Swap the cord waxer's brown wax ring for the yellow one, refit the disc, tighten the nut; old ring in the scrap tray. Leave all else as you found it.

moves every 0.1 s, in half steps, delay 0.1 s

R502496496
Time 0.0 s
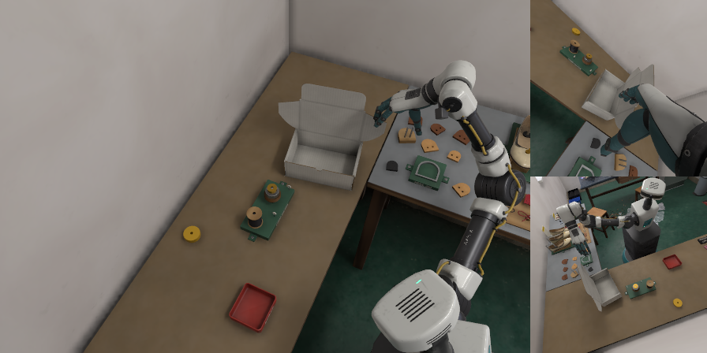C555 R583740462500600500406500535096t515488623i521606624m504606625r487607622l472604602e644749414

hold
Ri501500500r500489501l500498501
Ri502500500m501500500r500458494l502476507
Rm502500500r502436467l506446496
Rm502500500r503447447l507438468
Ri501500500r502475452l504460454
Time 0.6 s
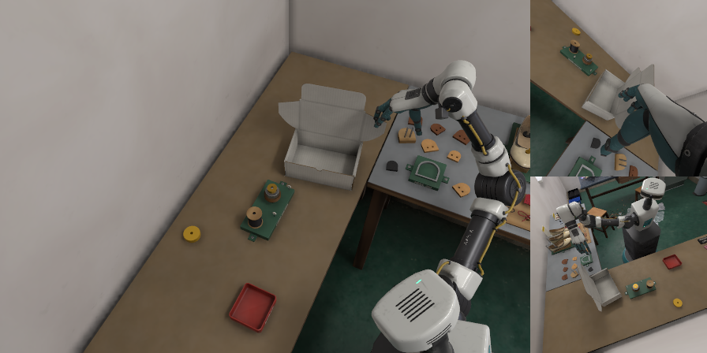C555 R583740461500600500406500535096t515488623i523605624m505606625r488565615l474579609e644749414

hold
Rl501500485
Rr500500498l501500497
R502492496l501500498
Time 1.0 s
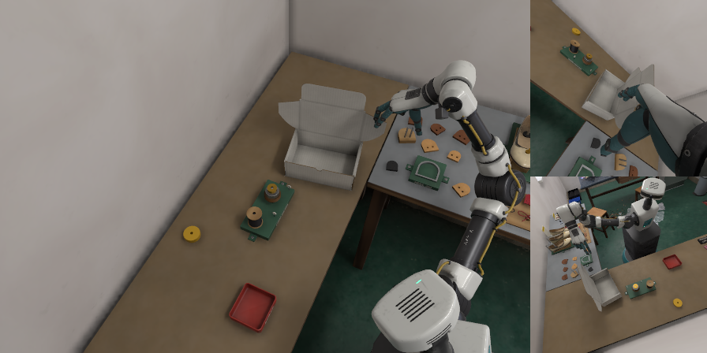C555 R583740461500600500406500535096t515488623i524605624m506606625r490540567l478539564e644749414

R504484497e501492503
R504472496502500501500l500500498e503482504
R506460496l500500498e505472507
R504452496e507460504
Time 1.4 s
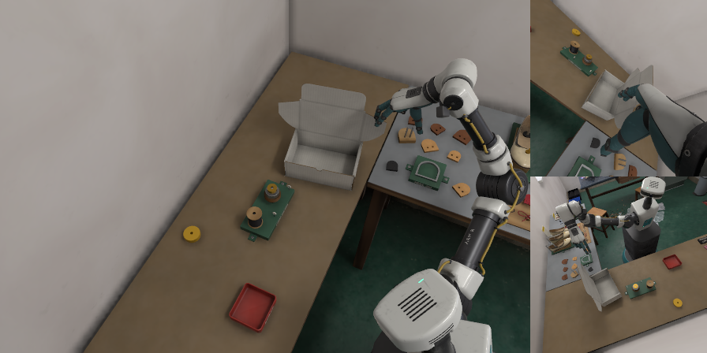C555 R584738461500600500406500535096t515488623i524605624m506606625r490540567l479539562e645746413

R502442496499500502500e512442499
R502436496e513426491
R502436496e513422488
R501442498502500501500e512434495
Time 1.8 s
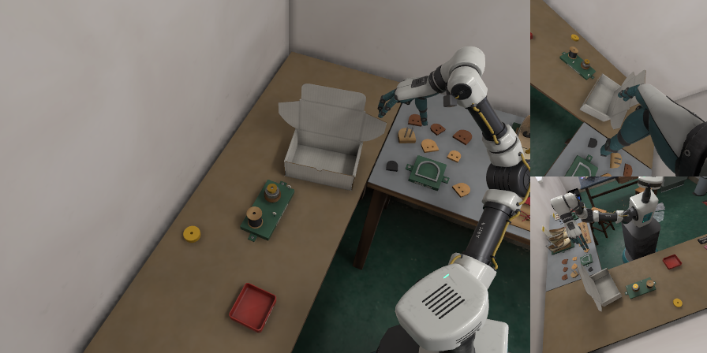C555 R585728461499600500406499535096t515488623i524605624m506606625r490540567l478539560e647735412

R499448497e509446500
R498454499e507456504
R499452497e508450502
R501450498e507444499
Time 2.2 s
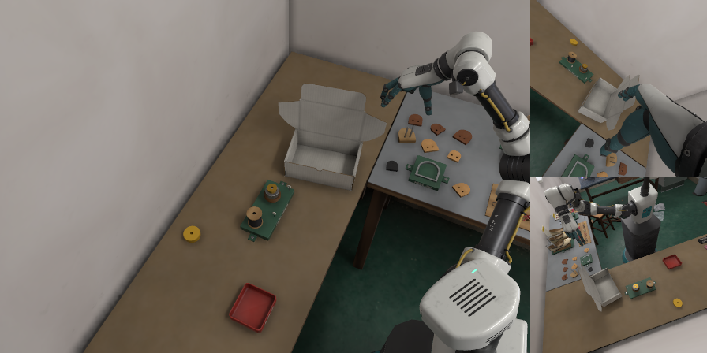C555 R585718461499600500406499535096t515488623i524605624m506606625r490540567l478539560e650722411

R502450496e508444497
R502452496e507448499
R499456497e506454501
R499456497e504452500
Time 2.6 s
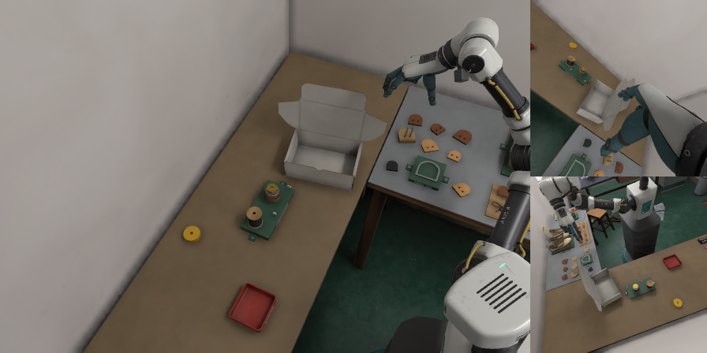C555 R585709461499600500406499535096t515488623i524605624m506606625r490540567l478539560e652711410

R499456497e505450498
R499456497e505450498
R497458496e504452500
R496460498e504454500
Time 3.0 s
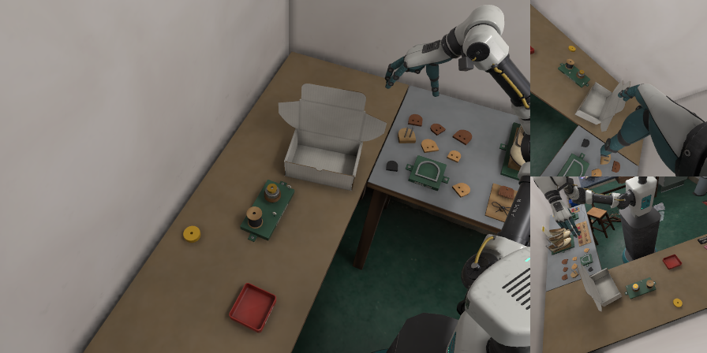C555 R585701461499600501406499535096t515488623i524605624m506606625r490540567l478539560e653700409

R498460499e504454500
R498458499e504450497
R499460497501500498500e503454499
R499458497e503452499
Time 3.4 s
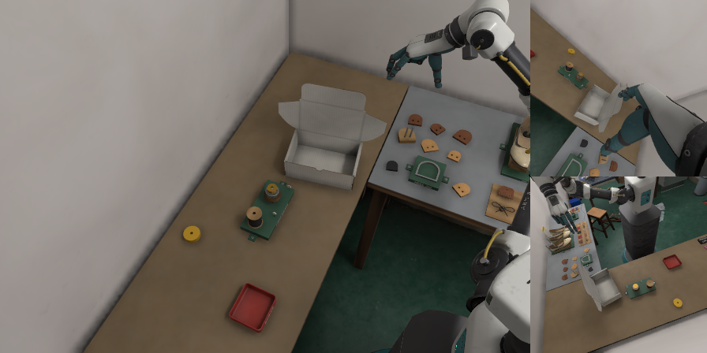C555 R584694461499600500406499535096t515488623i524605624m506606625r490540567l478539560e654691408

R497458496e502452501
R496456498e501448498
R496456498e501450498
R496460498e501458503
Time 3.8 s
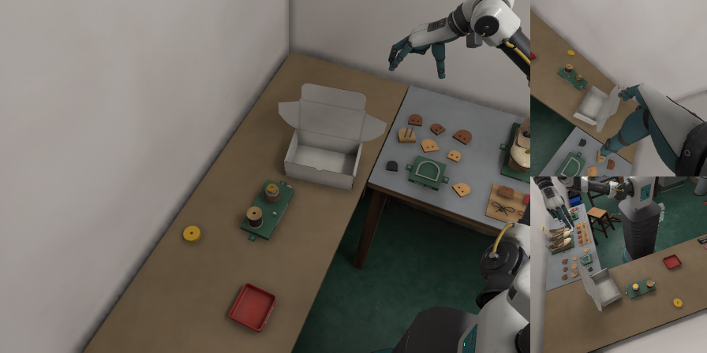C555 R584686461500600501406500535096t515488623i524605624m506606625r490540567l478539560e655680407

R496470498e504474511
R496480498498500499500e501486512
Re501494507
hold
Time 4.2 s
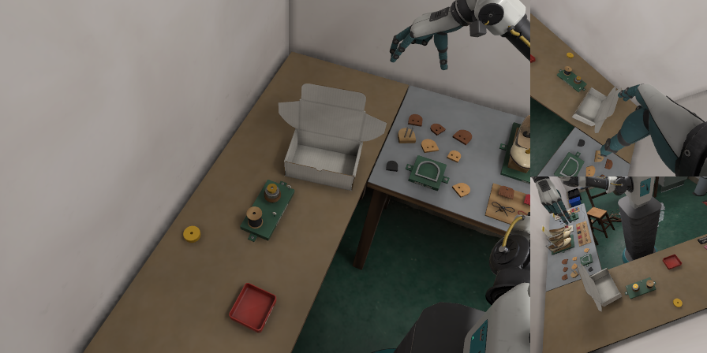C555 R584680461500600500406500535096t515488623i524605624m506606625r490540567l478539560e656674407

hold
hold
hold
hold
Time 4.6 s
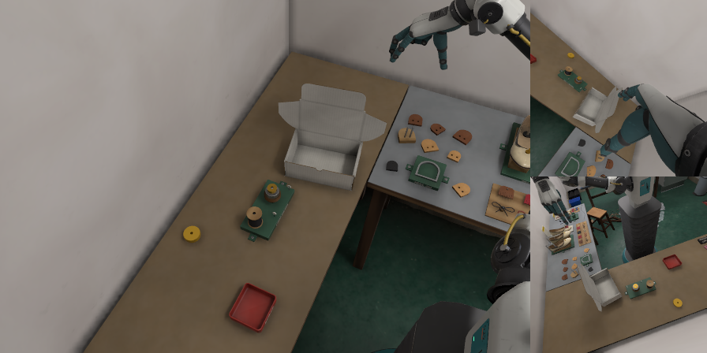C555 R584680461500600500406500535096t515488623i524605624m506606625r490540567l478539560e656673407

B503503500
B509510502
B519521503
B528531505
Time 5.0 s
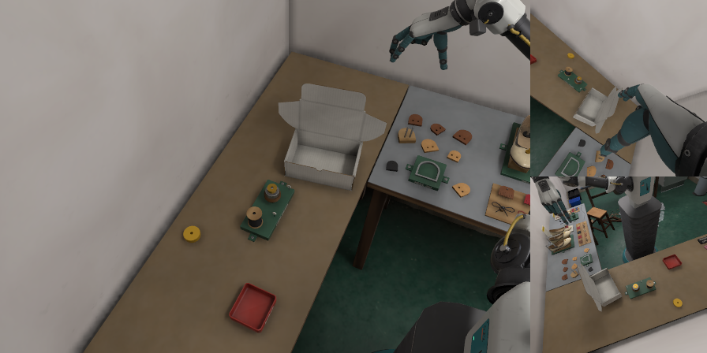C555 R583680461500600500406500535096t515488623i524605624m506606625r490540567l478539560e654673407

B536539506
B541545508
B543549508
B543549508
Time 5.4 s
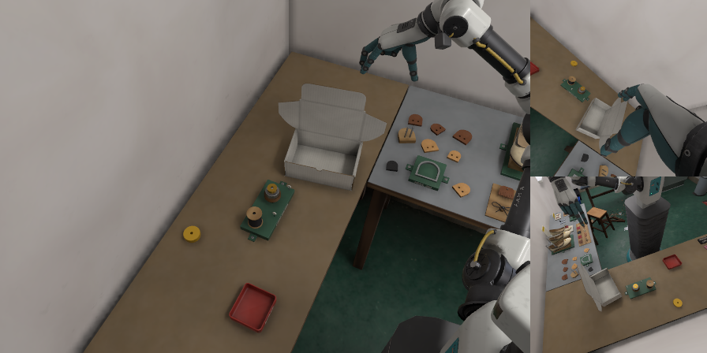C555 R561680450501600500406500533096t515488623i524605624m506606625r490540567l478539560e634672398

B542546507
B538541506
B531534505
B522525504
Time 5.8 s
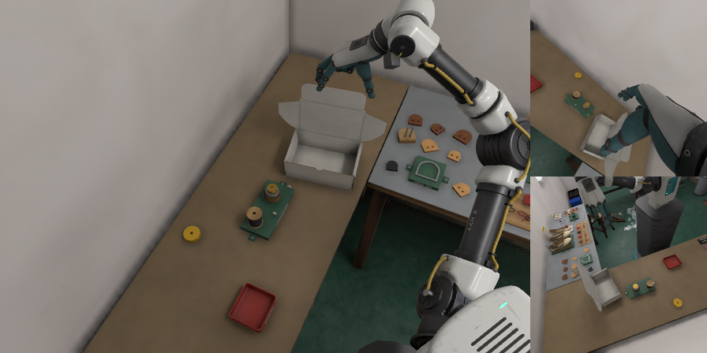C555 R535680437500600500405500531096t515488623i524605624m506606625r490540567l478539560e610673387

B513514503
hold
hold
hold
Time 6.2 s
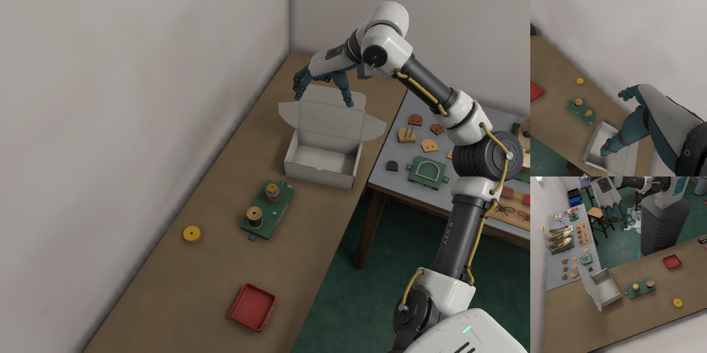C555 R525680432501600500405501530096t515488623i524605624m506606625r490540567l478539560e600674383

hold
hold
hold
hold
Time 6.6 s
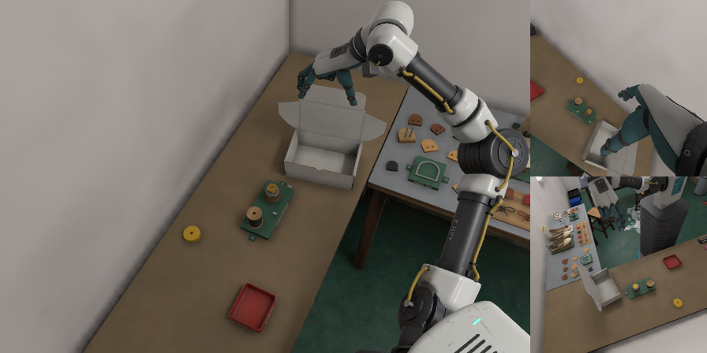C555 R527680433500600500405500530096t515488623i524605624m506606625r490540567l478539560e601673382

hold
hold
R498498499
R492506503
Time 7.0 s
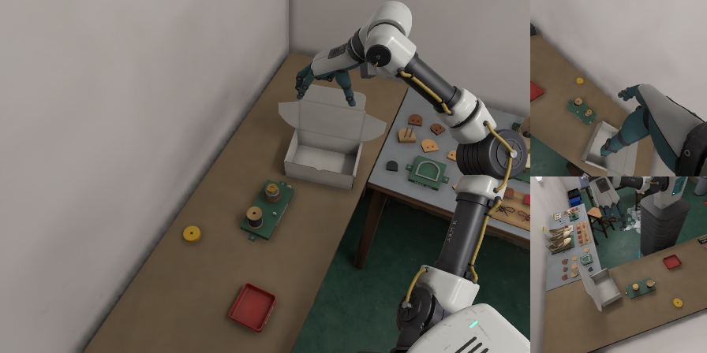C555 R526680433500600500405500530096t515488623i524605624m506606625r490540567l478539560e601673382

R480522512500502500500
R465546525
R453572537501504498500
R442594545501506498500
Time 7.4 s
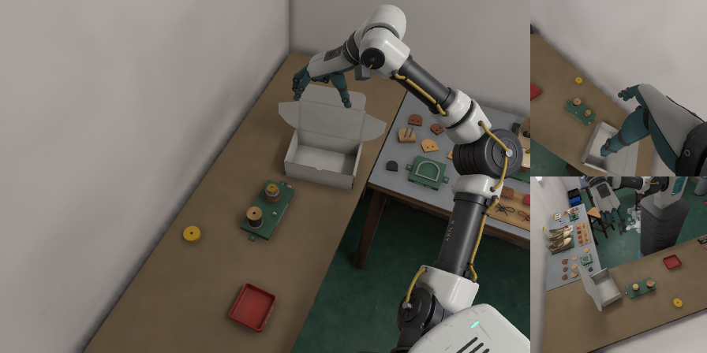C555 R523684436500600500405500531096t515488623i524605624m506606625r490540567l478539560e599676384

R433616549501506498500
R429634547500506500500
R430650541500506500500
R432664533e456600529
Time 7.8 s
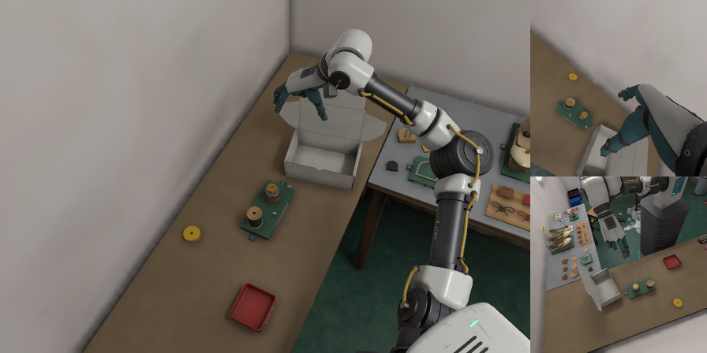C555 R511706445501600499406501534096t515488623i524605624m506606625r490540567l478539560e592688392

R438670525503504499500e463596520
R446672513503504499500
R454664502502504501500
R464656491502504501500
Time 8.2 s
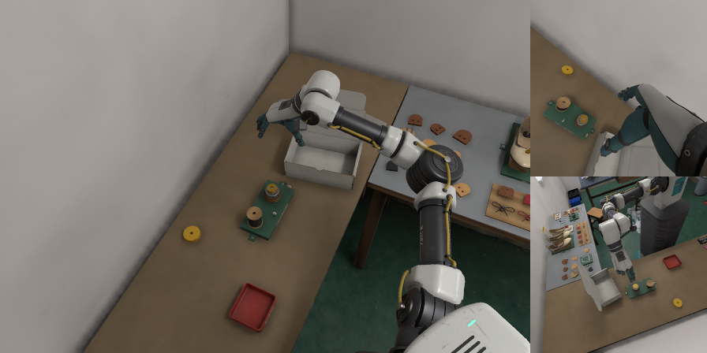C555 R499739451502600499407502537096t515488623i524605624m506606625r490540567l478539560e585708396

R473638487
R484618483502502501500
R489592481501502503500
R495564484
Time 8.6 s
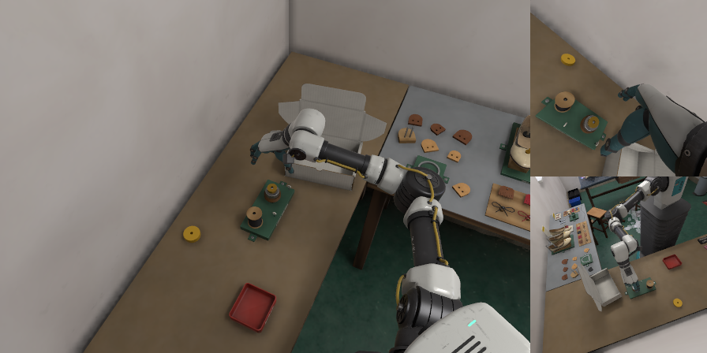C555 R493768449501600499408501539096t515488623i524605624m506606625r490540567l478539560e581727395

R497536487
hold
hold
hold
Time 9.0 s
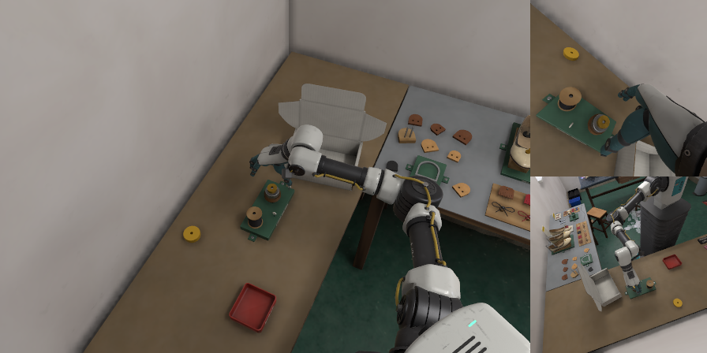C555 R493777448500600500408500539096t515488623i524605624m506606625r490540567l478539560e582732394

hold
hold
R502494496
R503492495
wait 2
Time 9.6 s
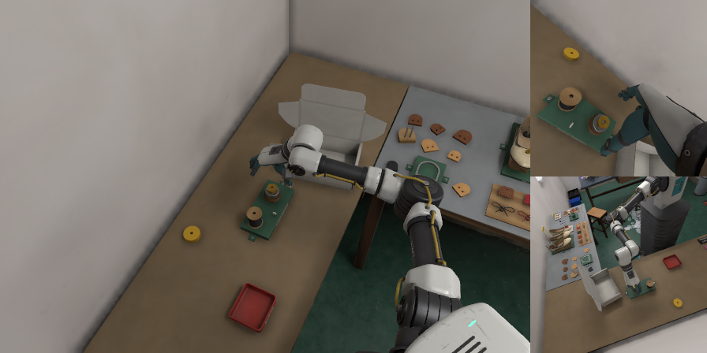C555 R493777447500600500408500539096t515488623i524605624m506606625r490540567l478539560e582731394

hold
R502500496500522500500t500506501i500491501m500493500
R502504496502544501500t500512501i500485501m500488500
R503508495500568500500t500512501i500486501m500488500
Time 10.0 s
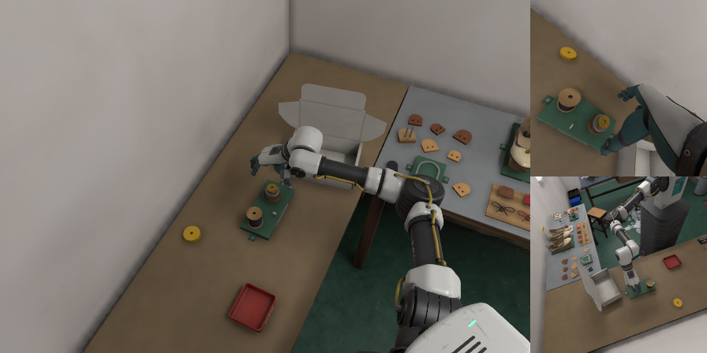C555 R493777447500600500412501547096t515491624i524600625m506603625r490540567l478539560e583730394

R501510494500580500500t500513500i500489500m500488500
R500512496499592502500t500512500i500489500m500488500
R498514495500600500500t500513500i500489500m500488500
R498516495500608500500t500513500i500490500m500488500
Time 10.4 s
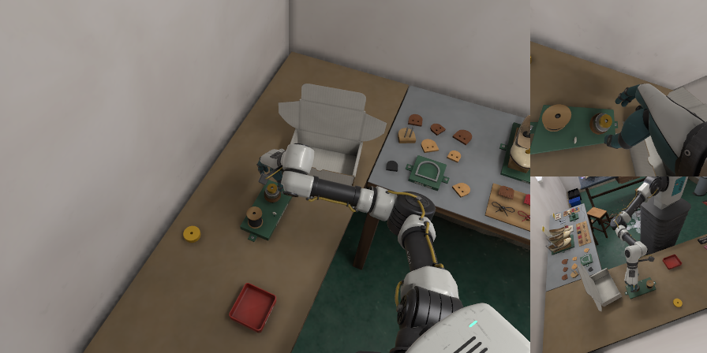C555 R493779447499600500449500586064t515507624i524584626m506587625r490540567l478539560e579743390

R497516492499608497500t500504500i500495500m500495500
R499518493499608497500t500503500i500497500m500495500
R499518493499608497500t500503500m500497500
R499520493499608497500t500507499i500495499m500496499r500500499l501500499
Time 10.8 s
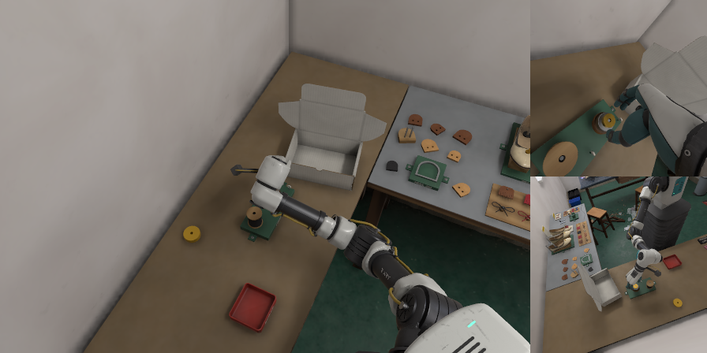C555 R493783447499600500518500598048t515515624i524577626m506578625r490540567l478539560e554762378

R499518493499606497500t500501500i500499500m500499500
R499518493499598497500t500501500m500499500
R499516493499586497500t500499500
R500514496500572500500
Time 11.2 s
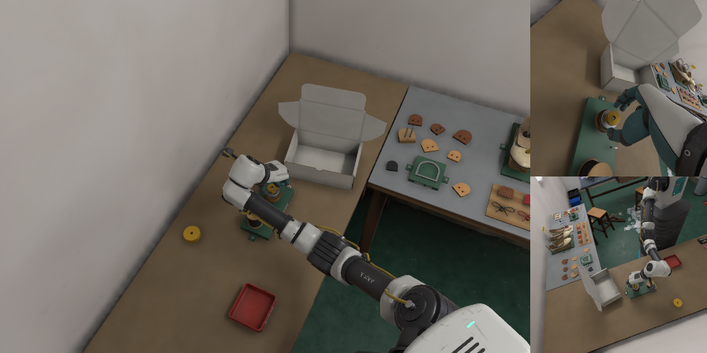C555 R493788446500600500576500565043t515518624i524575626m506576625r490540566l479539559e530757371

R502510496500558500500
R502506496500540500500
R503500495500520500500
hold
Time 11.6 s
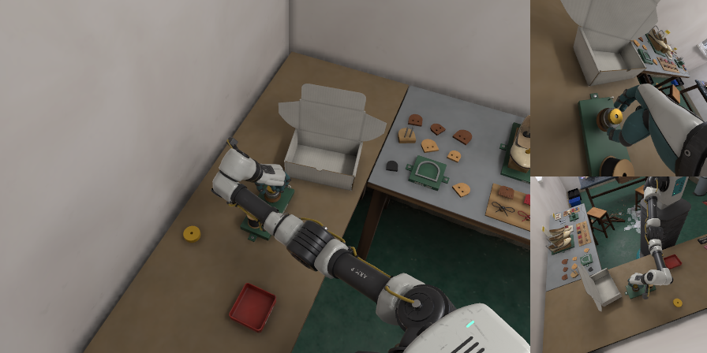C555 R493790446500600500594500534042t515518624i524575626m506575625r490540566l479539559e517744372

hold
R502496496500500500500
hold
hold
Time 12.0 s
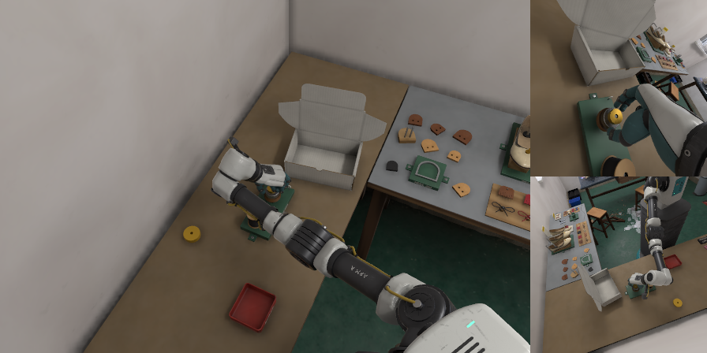C555 R493790446500600500594500533042t515518624i524575626m506575625r490540566l479539559e517743372

R504496497t500503501i500496500m500497500
R504496497500498500500t500511501i500487500m500488500
R504496497500496500500t500511500
R504494497500494500500t500504499i500497499m500498499
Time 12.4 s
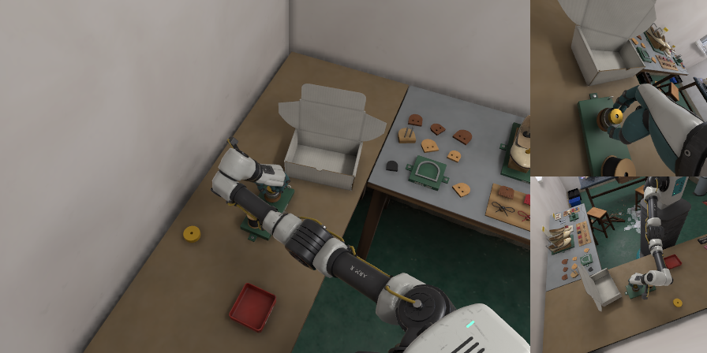C555 R493790446500600500594500533031t515524625i524569626m506569626r490540566l479539559e516743372

R502496496500490500500t501510497i499495498m500498498r500501498l500500499
R500496496500486500500t502522492i498490496m500493496r500500497l500500497
R503496495500478500500t502524492i498488496m500490496
R503494495502468501500t501517495i499490497m500492497r500500497
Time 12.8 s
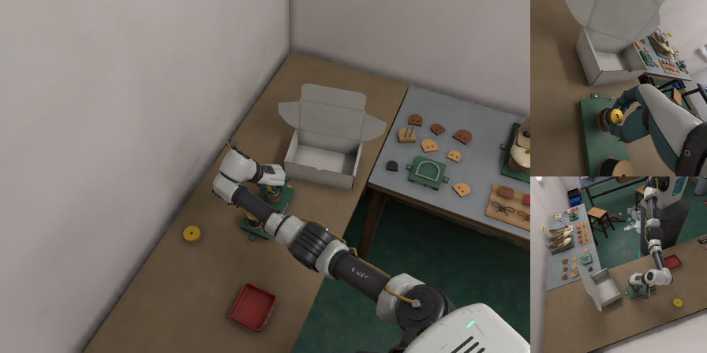C555 R493790446500600500592500540024t516529623i524568625m506568624r490540564l479539558e518746371

R504494497502454501500t501518495i499487497m500490497r500500497l501501497
R504494497502440501500t501519494
R504496497500426500500t501521494i498486497m500489497r500500497
R504496497500416500500t501522493r500501497l500500498
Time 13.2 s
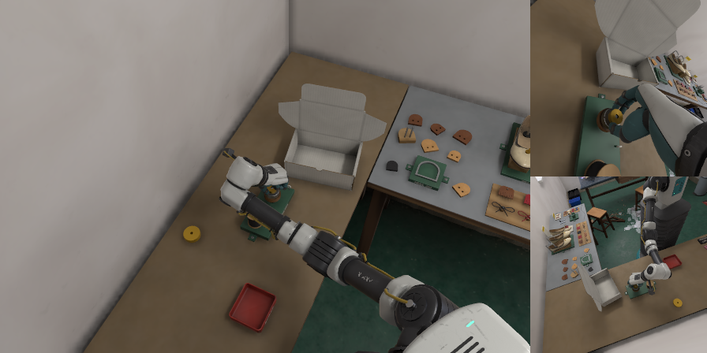C555 R493790446500600500573500568024t516528624i524567625m506566624r490540560l479540554e527756371

R503496499500400500500t501524492i498486496m500489496l500500498
R503498499499386502500t501526490i498485495m500488495r500501498
R503496499501378503500t502529489i497484495m499487495r500501498l500501498
R503496499501374503500
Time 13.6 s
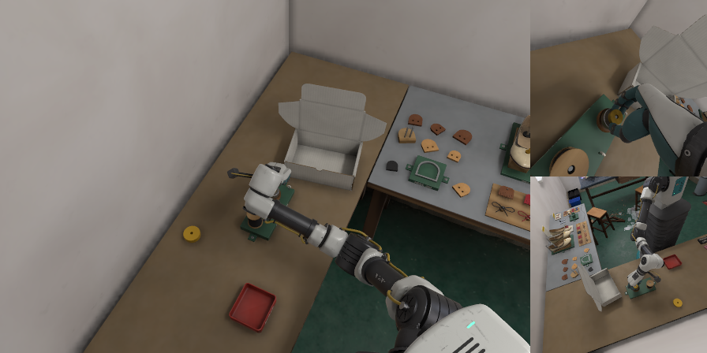C555 R493790446500600500514500599023t515528624i525566625m506566624r490541558l479540552e548765374

R503496499500374500500t502530488r500501499
R503496499500380500500r499502499l500501499
R503496499499394502500
R501496498498410504500
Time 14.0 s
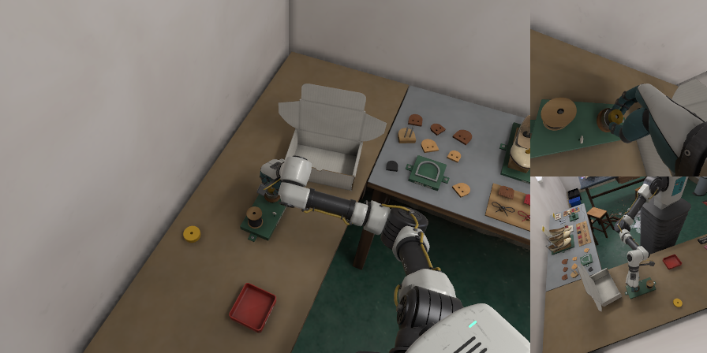C555 R493790446501600501437500577023t516529624i524567626m505566625r490542556l478541551e576752385

R501496498499420502500
R501496498499424502500
R501496498500424500500
R501496498500426500500
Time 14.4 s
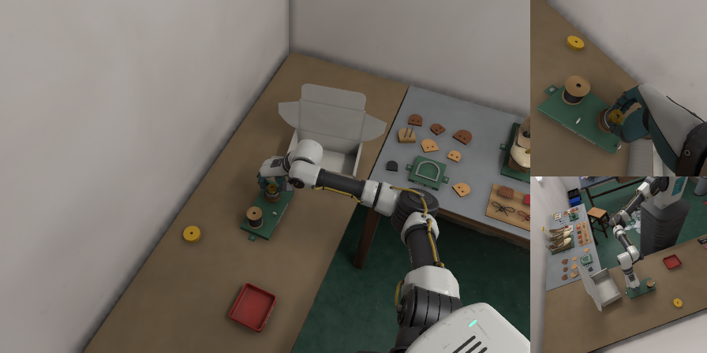C555 R493790446500600500406500534023t515529624i524567626m505566625r490543556l478542551e581740391

R501496498500424500500
R499496497499422502500
R497496496501426503500
R498496495502442501500
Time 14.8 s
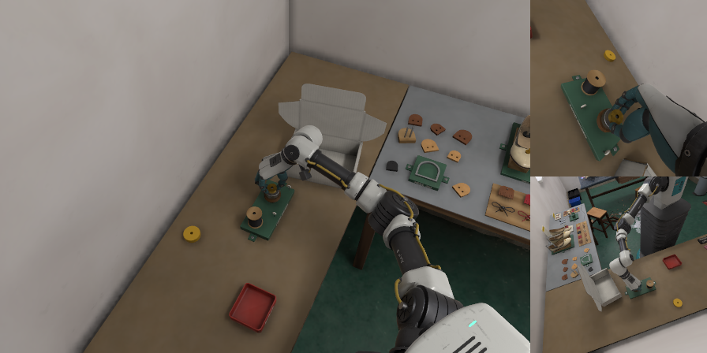C555 R493790447500600500401500484023t515529624i524567626m505566625r490543556l478542551e569743391

R498496495502460501500
R499496493501480498500
hold
hold
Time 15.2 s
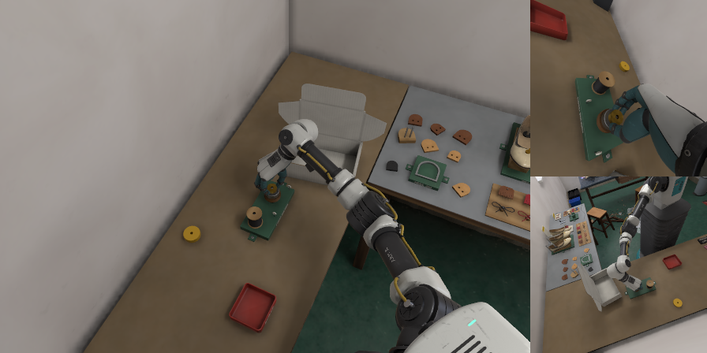C555 R493790447500600500408500462023t515528624i523566626m505565625r490543556l478542551e555742390

R500496496500506500500t502526491i498487496m501489496
R499498497500516500500t501511497i499494498m500495498
R501498498500538500500t500499500i500501500m500501500
R503500499503558499500t501498500i500503500m499503500
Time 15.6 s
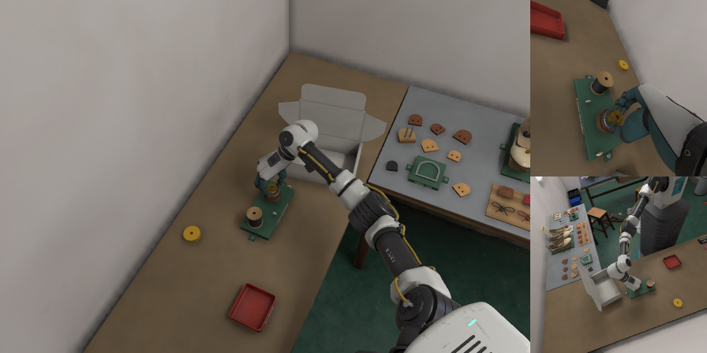C555 R493790447500600499406500467024t514526624i523565625m505565625r490543556l478542551e556743390

R504498500501572498500t501497499i500506500m500505500
R505498498500576500500t501494500i500507500m500508500r500499504l500499503
R504496497500578500500t501495500m501506500
R500498496500576500500t500497501i500502500m501502501r500498507l501498506
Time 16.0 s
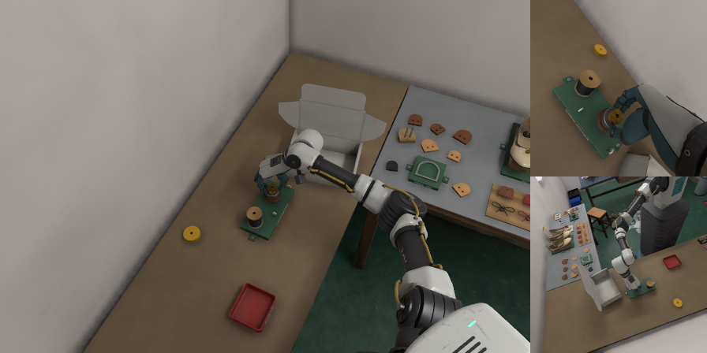C555 R493790447501600500401501513036t515522624i523572626m505572625r490542558l478541552e574742391

R498496495499576502500l501499503
R499496497501576503500r500500504
R501496498500582500500t500501500r500500502l500500502
R499498497500596500500r500500502
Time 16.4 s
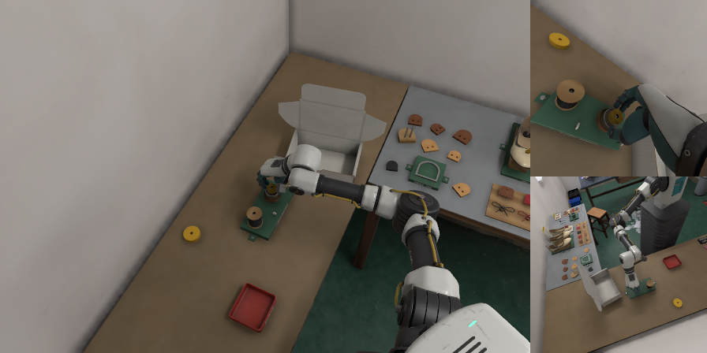C555 R493790447500600500419500559038t515520624i524573626m506572626r490541563l478540556e582741390

R499496497500612500500
R499496497500620500500r500500502l501500502
R499496497498622499500r500499501
R498498495499624497500
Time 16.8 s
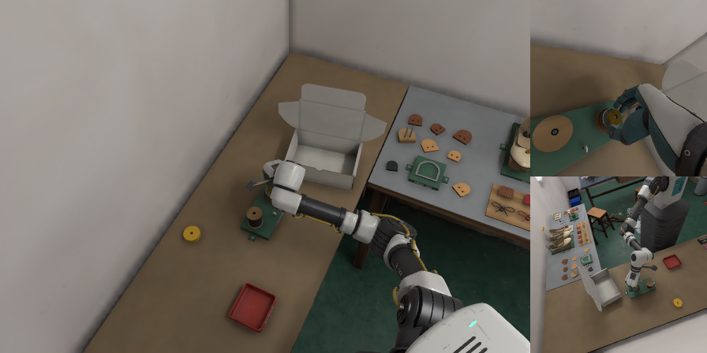C555 R494790447499600500480500598037t515521624i523573626m506572626r490541566l478539558e570758382

R496498494499622497500
R497498492499618497500
R498496495499610497500
R501496494497598496500
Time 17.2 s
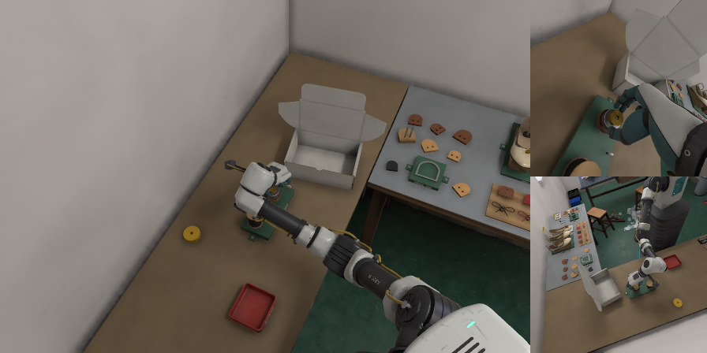C555 R493791447499600501556500583037t515521624i523573626m506572626r490540566l479540559e540763372

R501494494498582499500
R501494494498560499500
R502494496500540500500
hold
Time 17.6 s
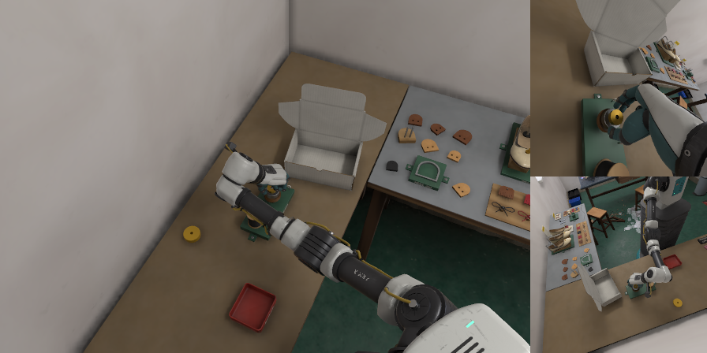C555 R493790447500600500589500545037t515521624i523573626m506572626r490540566l479540559e522750371

R502496496500506500500
hold
hold
hold
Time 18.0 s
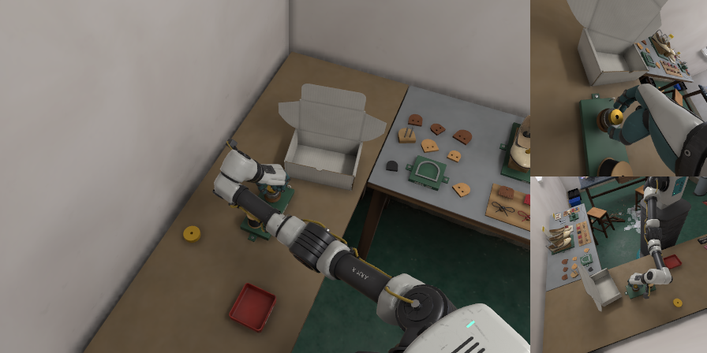C555 R493790447500600500591500541037t515521624i523573626m506572626r490540566l479540559e519747372

R502496496500498500500t500510500i500490500m500494500
R502498496500496500500
R502496496500492500500t500505500i500494500m500494500
R502496496500488500500m500498499
R502498496500476500500t501507498i499495498m500497498r500500499
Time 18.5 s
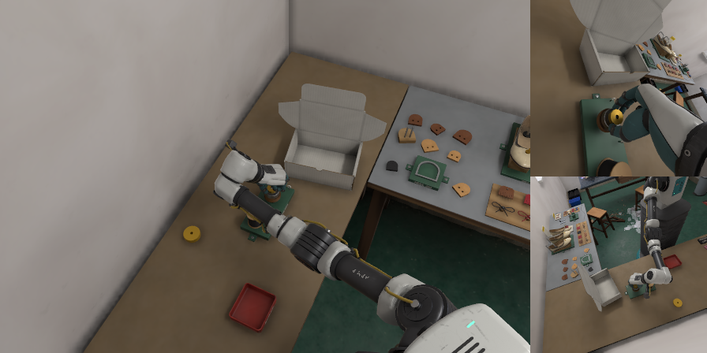C555 R493790447500600500590500544027t515526625i524568626m506568626r490540566l479540559e520747371

R502498496502464501500t501513497i499492498m500495498r500500497l500500497
R504496497502440501500t501515496i499491498m500493498
R504496497502422501500r500500497
R504496497500406500500r500500497l501501498
